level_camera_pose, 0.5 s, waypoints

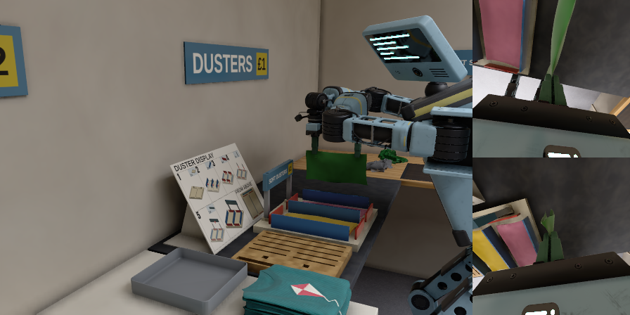R 324 340 1664, 0 100 0, 48 0 88, 2. L 479 339 1585, 0 100 0, 46 0 89, 2. Base. Camera 551, 0 21 98, 100 1 0
R581585666500600500548500588002 L620585646500600500546500589002 B500500500

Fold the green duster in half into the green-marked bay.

R581585666500600500548500588000 L620585646500600500546500589000 B482554499
